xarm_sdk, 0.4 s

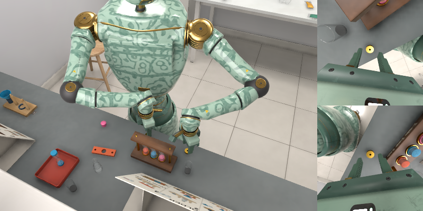R 331 44 52, 1 -1 -100, 88 47 0, 46. L 393 241 51, 0 1 -100, -89 -46 -1, 46. Base. Camera 989 220 1002, -65 -12 -75, -15 99 -2
right.set_servo_cartesian([331.1, 44.0, 52.4, 179.7, 0.6, 118.0])
right.set_gripper_position(355)
left.set_servo_cartesian([392.9, 240.8, 51.0, -179.6, 0.7, -62.4])
left.set_gripper_position(356)
base.move(0.0, 0.0, 0.0)

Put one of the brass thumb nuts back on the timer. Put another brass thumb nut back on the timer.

right.set_servo_cartesian([331.1, 43.9, 37.1, 179.7, 0.6, 118.0])
left.set_servo_cartesian([393.3, 241.0, 35.7, -179.6, 0.6, -62.4])
base.move(-0.1, 0.0, 0.0)
